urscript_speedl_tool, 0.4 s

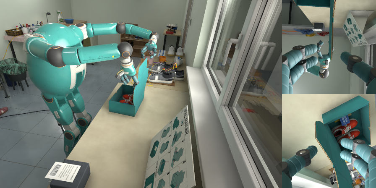R -34 434 875, 12 91 39, -80 -15 58, 38, tips 0 -28 146, 12 27 147, -12 27 147. L 70 377 1209, -23 43 -87, 97 0 -25, 38, tips 0 28 145, 12 -27 147, -12 -27 146. Base. Camera 1476, 3 49 87, 100 -6 0

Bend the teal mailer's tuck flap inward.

speedl(in_tool([-0.009, -0.032, 0.023, -0.03, 0.02, -0.09]), a=5) # right
rq_move(178) # right
set_thumb([0.000, 0.000, 0.000]) # right
set_index([0.000, 0.000, 0.000]) # right
set_middle([0.000, 0.000, 0.000]) # right
speedl(in_tool([0.000, 0.000, 0.000, 0.00, 0.00, 0.00]), a=5) # left
rq_move(178) # left
set_thumb([0.000, 0.000, 0.000]) # left
set_index([0.000, 0.000, 0.000]) # left
set_middle([0.000, 0.000, 0.000]) # left
set_base([0.000, 0.000, 0.000])
